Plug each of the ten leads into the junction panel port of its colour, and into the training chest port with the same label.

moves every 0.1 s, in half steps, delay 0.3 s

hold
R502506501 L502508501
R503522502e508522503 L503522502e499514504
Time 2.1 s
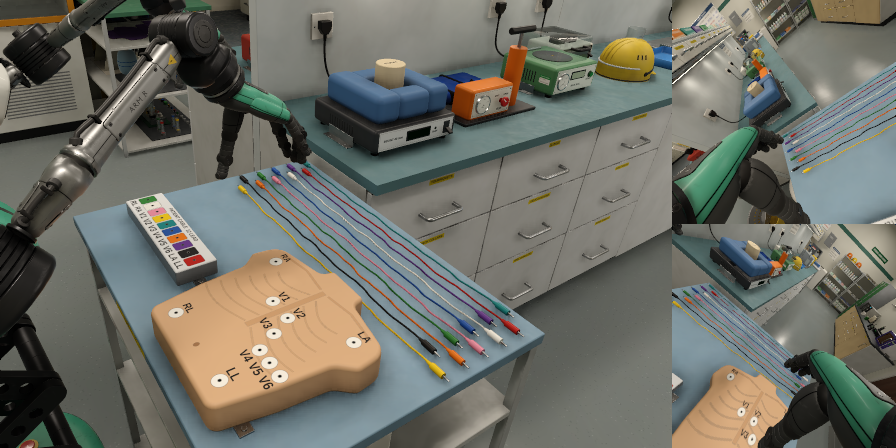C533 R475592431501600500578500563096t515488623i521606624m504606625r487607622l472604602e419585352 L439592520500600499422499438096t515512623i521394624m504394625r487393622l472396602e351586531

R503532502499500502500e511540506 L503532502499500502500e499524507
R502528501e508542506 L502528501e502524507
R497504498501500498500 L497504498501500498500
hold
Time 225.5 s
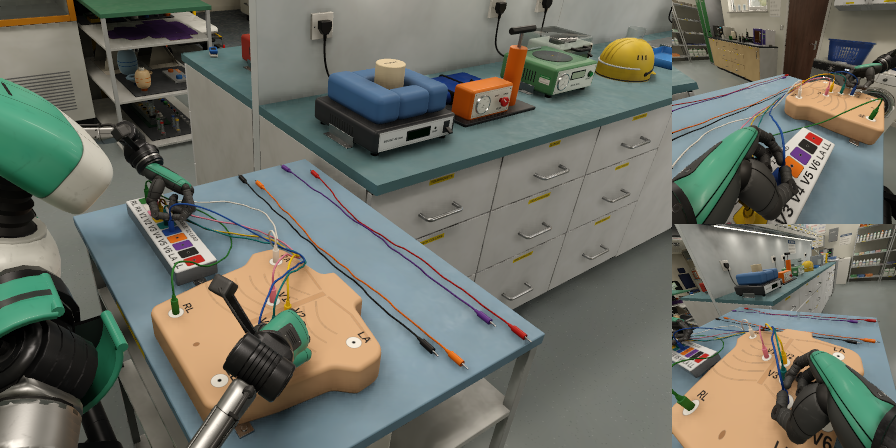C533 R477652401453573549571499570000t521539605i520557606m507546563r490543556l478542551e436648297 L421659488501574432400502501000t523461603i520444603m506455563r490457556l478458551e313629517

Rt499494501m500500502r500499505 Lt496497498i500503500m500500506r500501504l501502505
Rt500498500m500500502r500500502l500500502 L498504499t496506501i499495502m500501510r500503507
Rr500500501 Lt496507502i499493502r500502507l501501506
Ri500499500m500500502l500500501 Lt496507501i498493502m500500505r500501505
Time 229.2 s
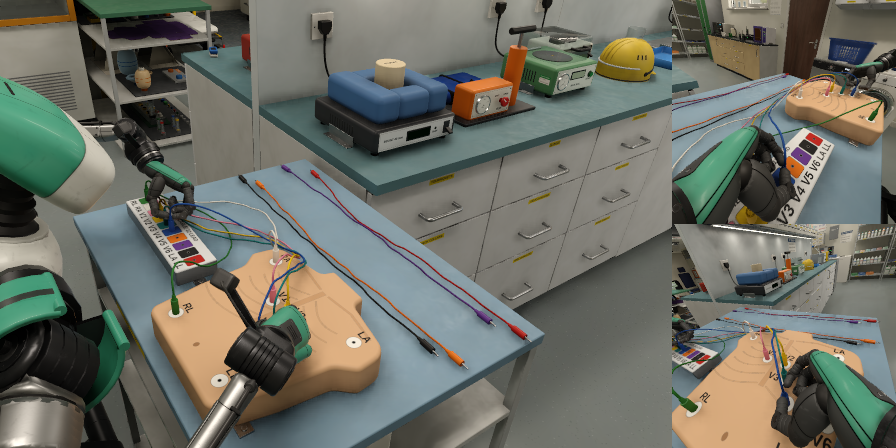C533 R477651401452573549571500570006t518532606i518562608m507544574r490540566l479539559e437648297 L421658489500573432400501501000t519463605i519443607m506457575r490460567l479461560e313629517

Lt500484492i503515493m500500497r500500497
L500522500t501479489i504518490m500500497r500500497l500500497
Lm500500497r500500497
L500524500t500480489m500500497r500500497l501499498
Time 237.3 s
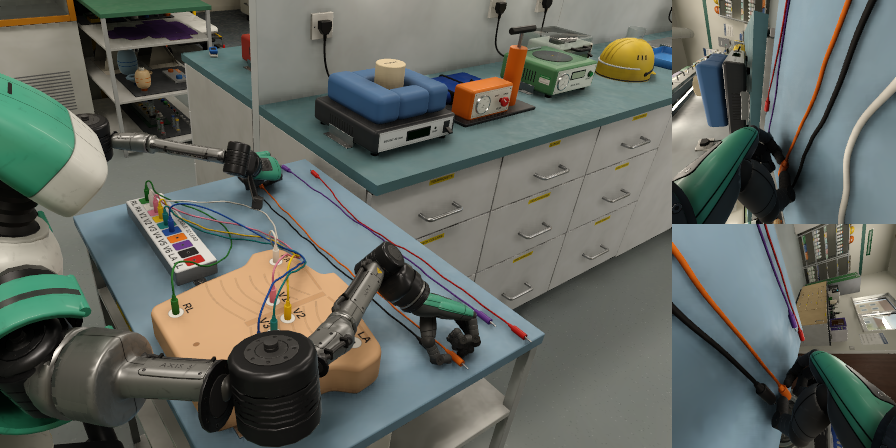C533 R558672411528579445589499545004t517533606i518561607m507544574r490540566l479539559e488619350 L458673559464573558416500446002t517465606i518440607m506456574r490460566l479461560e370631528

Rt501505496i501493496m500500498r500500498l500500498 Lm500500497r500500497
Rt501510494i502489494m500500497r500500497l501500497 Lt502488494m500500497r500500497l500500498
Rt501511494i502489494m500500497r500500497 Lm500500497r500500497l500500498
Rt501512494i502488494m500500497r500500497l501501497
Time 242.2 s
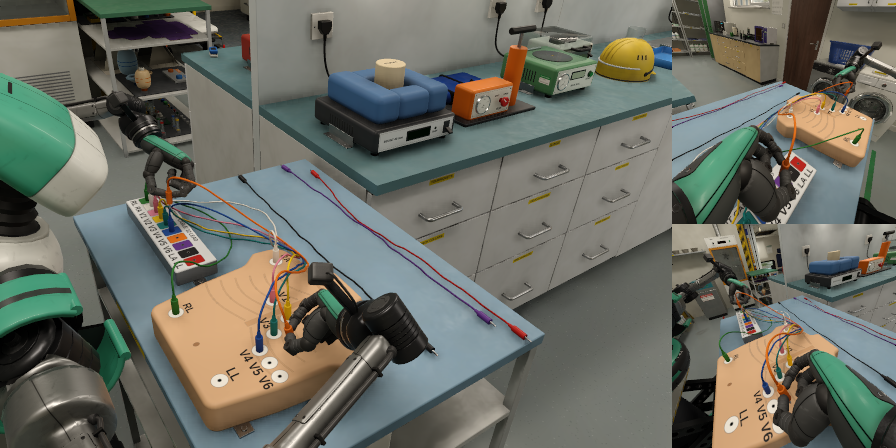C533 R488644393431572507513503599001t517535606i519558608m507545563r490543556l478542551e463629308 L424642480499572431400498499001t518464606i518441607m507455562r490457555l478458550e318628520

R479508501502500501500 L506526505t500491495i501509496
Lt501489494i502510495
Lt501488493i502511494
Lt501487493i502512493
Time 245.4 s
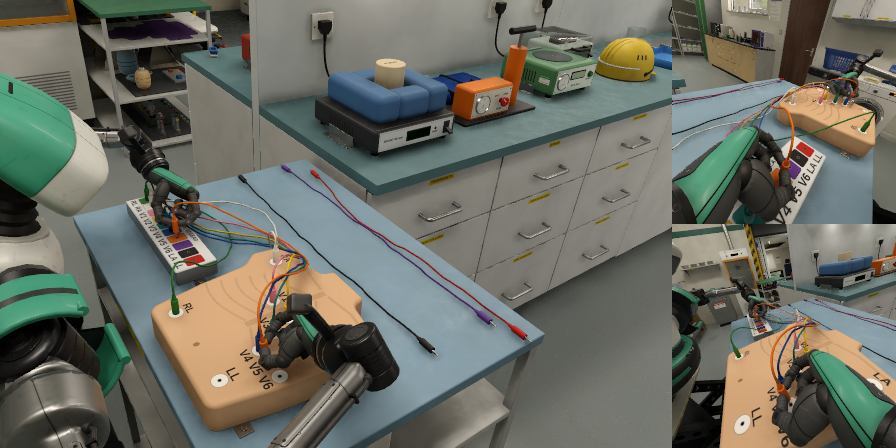C533 R479652395428569508509497600001t519535606i519557607m507545563r490543556l478542551e459632305 L425658482500567426400502502001t518464606i518441608m507454562r490457555l478458550e316629519

L498502499
L500504500
R501500498 L500504500
L498504499
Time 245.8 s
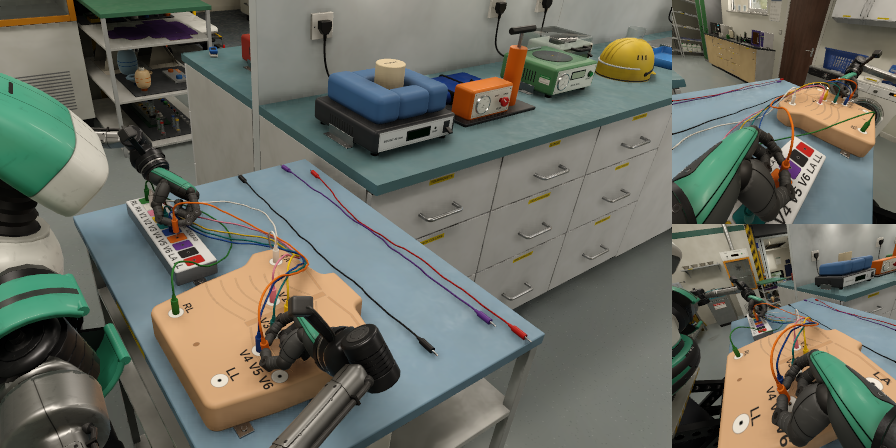C533 R480653395428569508509497600001t519535606i519557607m507545563r490543556l478542551e459632305 L425658482500567426400502502001t518464606i518441608m507454562r490457555l478458550e316629519

R503502499501500498500 L498504499
R504502500 L500504500
R504502500 L500504500
R504502500 L500504500
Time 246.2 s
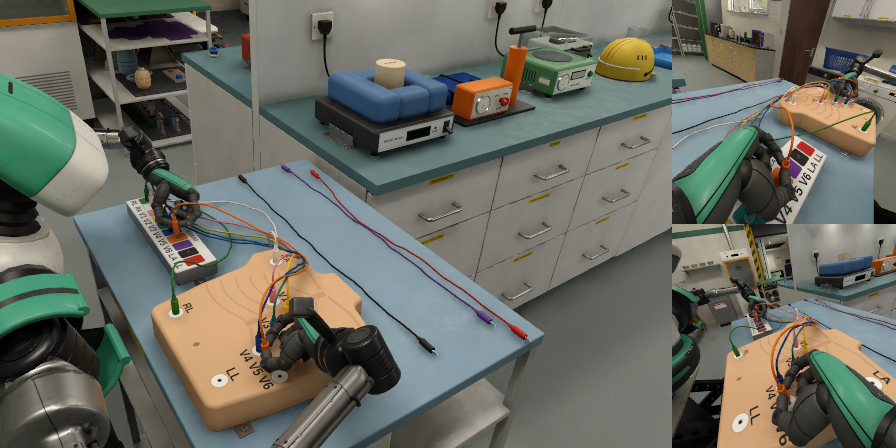C533 R480653395428569508509497600001t519535606i519557607m507545563r490543556l478542551e459632305 L424659482501567426400502501001t518464606i518441608m507454561r490457555l478458550e316629519

R505502498498500499500t499506497i500494497 L500504500
Rt499508496i500493496
Rt500509496i501492496
Rt500511495i502491495
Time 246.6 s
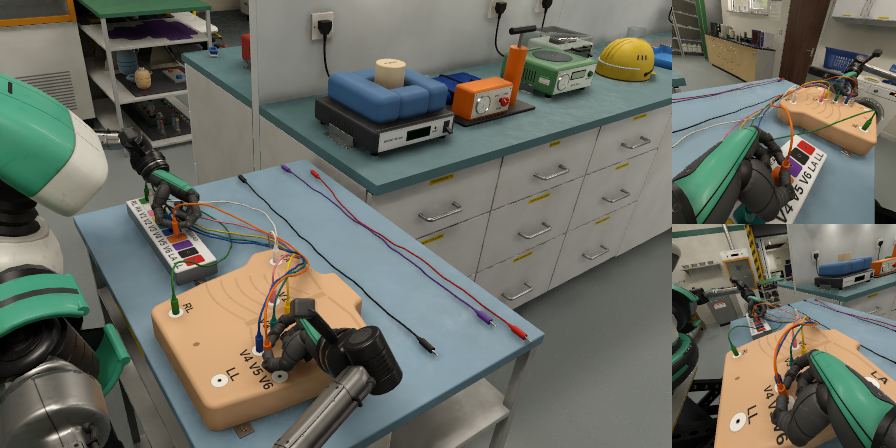C533 R481654395428569509509497600002t519535606i519557607m507545563r490543556l478542551e459632305 L424659483501567426400502501001t518464606i518441608m507454561r490457555l478458550e316629519

Rt500512494i502489494
Rt500513493i502488493
Rt501513493
hold
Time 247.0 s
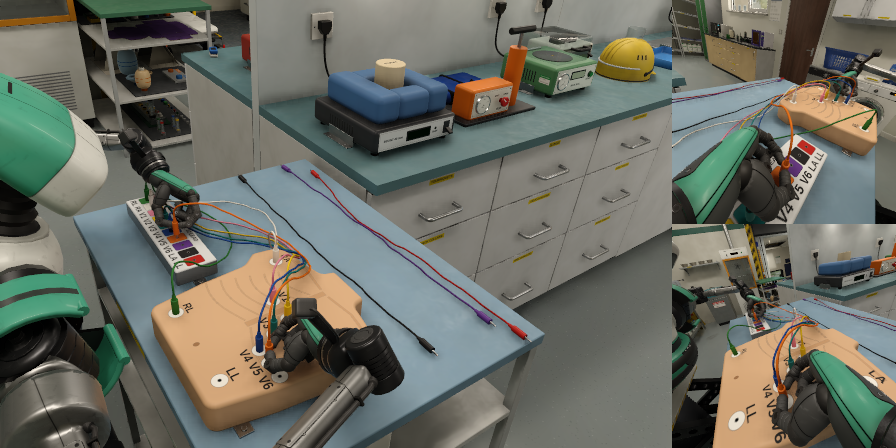C533 R481654394429570508509497600001t519535606i519557607m507545563r490543556l478542551e459632305 L424659483501567426400502501001t518464606i518441608m507454561r490457555l478458550e316629519

hold
hold
hold
hold
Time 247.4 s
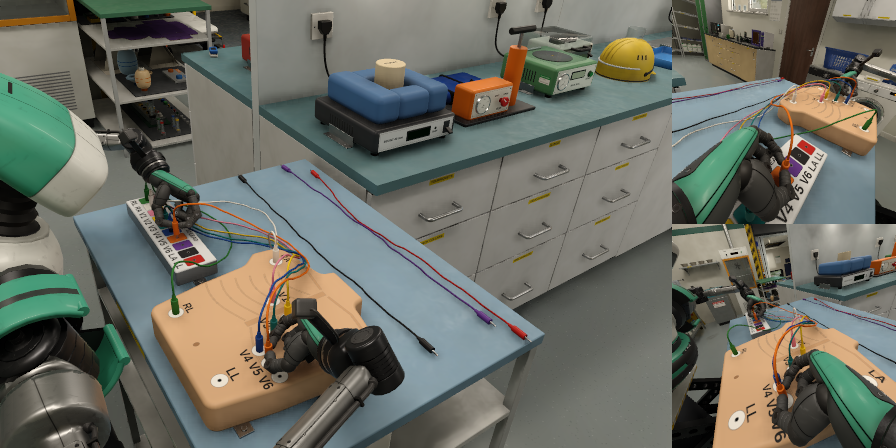C533 R481654394429570508509497600001t519535606i520557608m507545563r490543556l478542551e459632305 L425659483501567426400502501001t518464606i518441608m507454561r490457555l478458550e316629519

hold
hold
hold
hold
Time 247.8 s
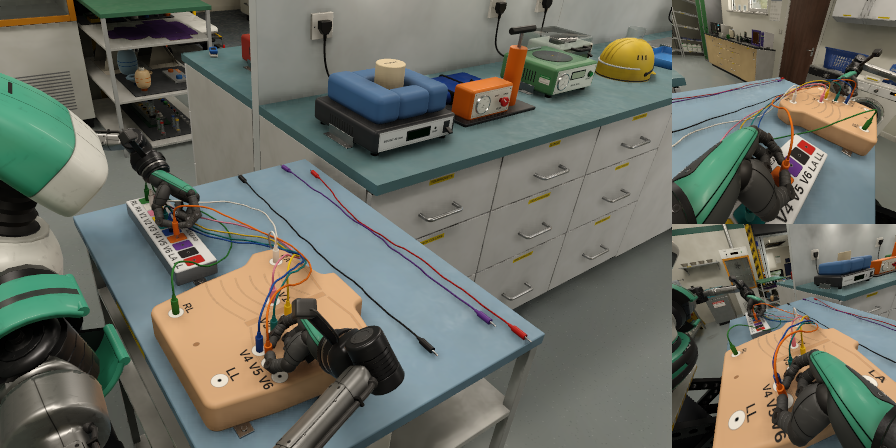C533 R481654394429570508509497600001t519535606i520557608m507545563r490543556l478542551e459632305 L424659483501567426400502501001t518464606i518441608m507454562r490457555l478458550e316629519

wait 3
R499502502t501515492i501486491 L500504500t502484491i503515491
Ri501486490
R499504502t501516491i502485490 L500506500t502484490
R502506501 L500506500t501484490
R502508501 L500508500
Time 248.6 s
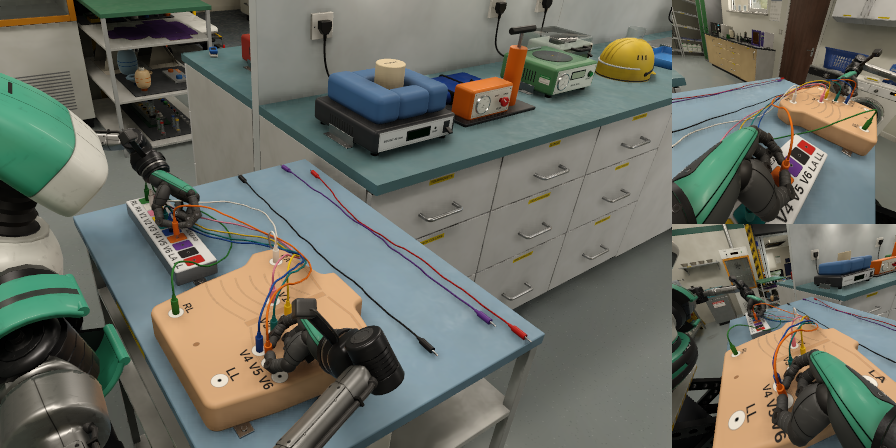C533 R481654394429570508509497600001t519535606i520557608m507545563r490543556l478542551e459632305 L424659483501567426400503501001t518464606i518441608m507454562r490457555l478458550e316629519

Ri503485491 L500508500
R500508500 L500510500
R500508500
R499506502 L500506500
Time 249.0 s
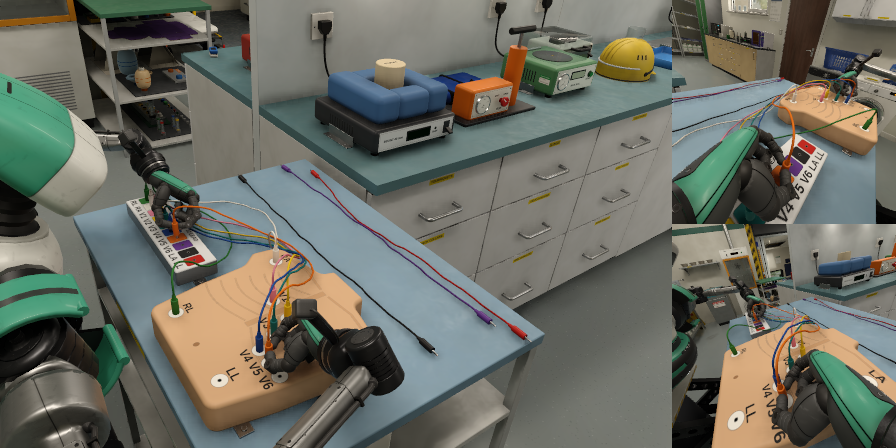C533 R481654394429570508509497600001t519535607i518557607m507545563r490543556l478542551e460631305 L424660483501567426400503501001t519464606i519441608m507454562r490457555l478458550e316629519

hold
hold
R502500501 L502500501
hold
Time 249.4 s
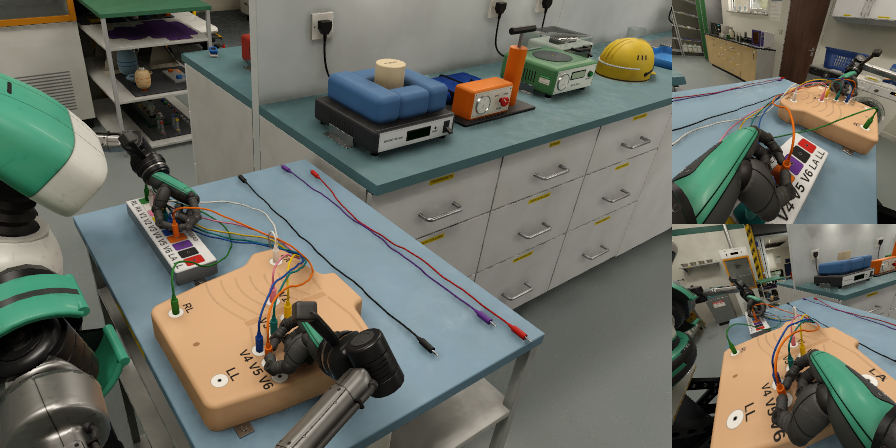C533 R481655394429570508509497600001t519535607i519557607m507545563r490543556l478542551e460631305 L424661483501567426400503501001t519464606i519441608m507454562r490457555l478458550e316629519

hold
hold
R500500500 L500500500500500500500
hold
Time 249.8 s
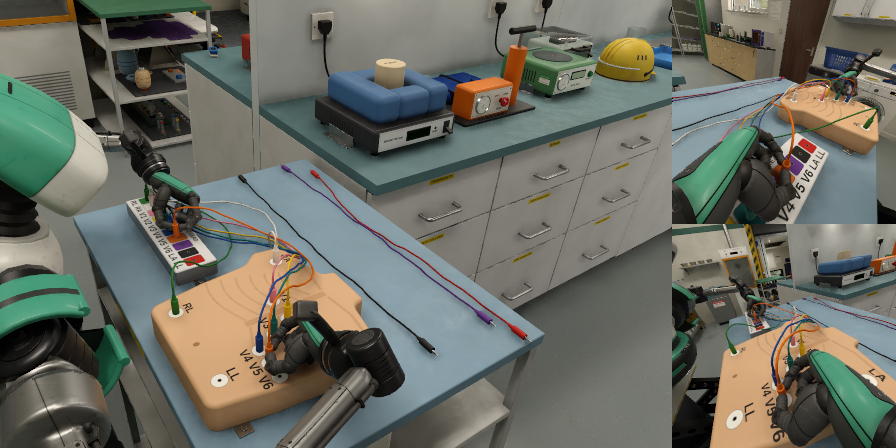C533 R482655395429570508509497600001t519535607i519557608m507545563r490543556l478542551e460632305 L425660483500567426400502501001t519464606i519442608m507454562r490457555l478458550e316629519

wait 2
Ri502486491
Rt500508496i501493496 Lt501486492i503513492m500501502r500500501l501501501
Rt500499500i499500500 Lt500493496i501507496m500502506r500501503l501502503
Ri500501500 Lt499501499i500500499m500500508r500502508l501502507
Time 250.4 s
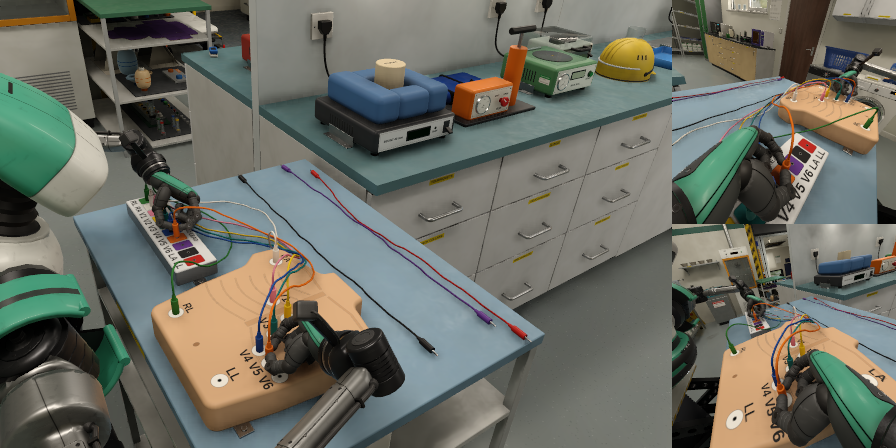C533 R482655394429570508509497600001t519535607i519557608m507545563r490543556l478542551e460632305 L425660483500567426400502502001t518464606i519442608m507454562r490457555l478458550e316629519

Rt500498500i500502500 Lt499503500i500498500m499501509r500502509l501502507
Rt500498500i500502500 Lt499503500i500497500m499502506r500501507l500501505
Lt500503500m499501506r500500503
R505484498497500496500i500502500m500499502r500499501l500499501 L500486504505500503500t500501500m500499505l500500501
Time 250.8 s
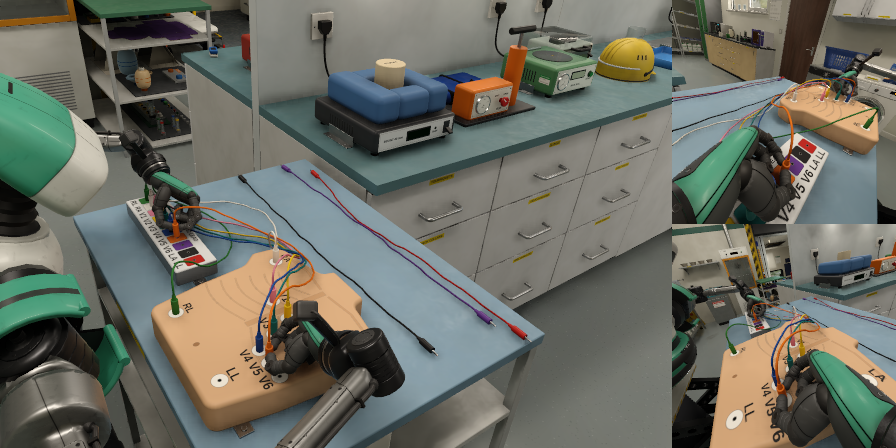C533 R482655394429570508509497600002t519534607i519558608m507545563r490543556l478542551e460631305 L425660483500567426400502502000t518464606i518442608m507456567r490459559l479460554e316629519

R513460495495502491500t498501500i499499500m500499509r500498507l501497505 L500464513513498504500i500501500
R513460495495502491500i499499500m499499511r500497510l501498508 L500462513514498503500t500498500i500501500m500499500
R506480496t499505498i500495498m499500507r500499507 L499480506t500495498i500505498m500500497r500500499l500500499
R503496499498500499500t500503500i500498500m500500504r500500504 Lt500498500i500503500m500500498r499500500l500500501
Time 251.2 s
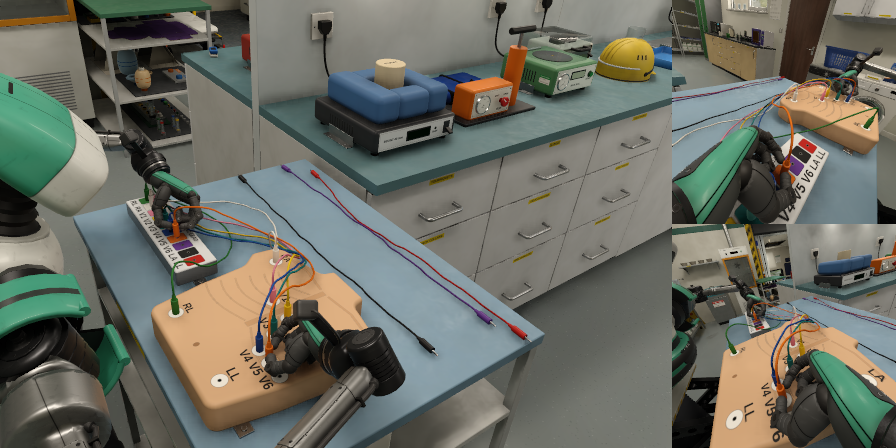C533 R483652394430571507509498600005t519532607i519560608m507544564r490542557l478541552e460631306 L425658484499569428400501502005t517467606i518438608m506456576r490460566l479461559e316629519

Rt501503499i501497499m500500501r500500501l500500501 Lt500498499i500503499l501500500
Rt501507496i501492496m500500498r500500498l500500498 Lt501493496i501507496m500500498r500500498l500500498
Rt500499500i500499500m500500501r500499500l500500501 Lt500500501i500500501m500500501r501500500l501500500
Rt501503498i501496498m500500499r500500499l500500499 Lt501498499i501504499m500500499r500500499l500500499
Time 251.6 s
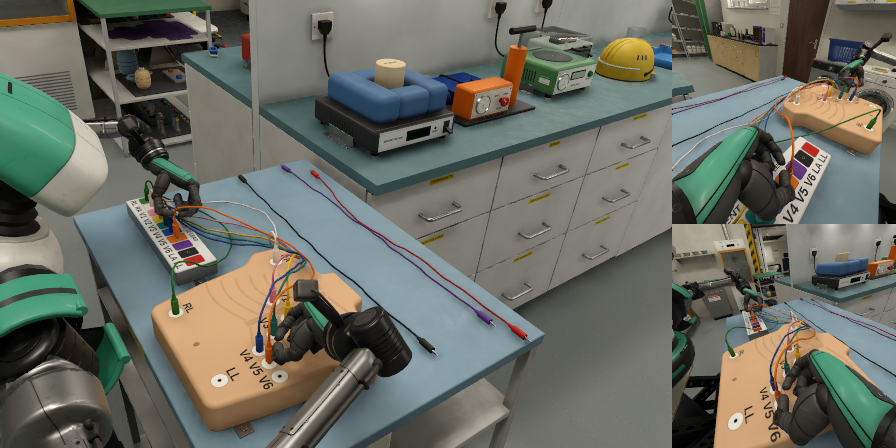C533 R484649394432573507510500600000t517536606i519557607m506543573r490541565l479539559e461630306 L425655485499573432400500501000t518464605i518442607m506456574r490460565l479461559e317628519

Rt499498502i499504502m500500502r500500501l500500501 Lt499503503i499498502m500500502r500500501l500500501
Rr500500501 Lt500498500i500503499m500501500
Lt499502502i499497502m500500501r500500501
Rt500499501 Lt500501501
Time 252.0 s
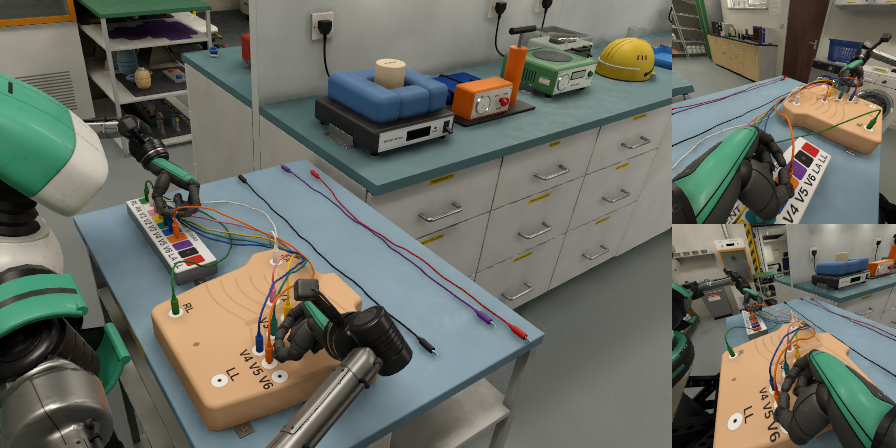C533 R484649394432573507510500600000t518539604i519553606m506543573r490540565l479539559e461630306 L425655485500573432400500501000t518461604i519446606m506456573r490460565l479461558e317628519

hold
hold
R491500500 L499500493
R479500503 L500500482
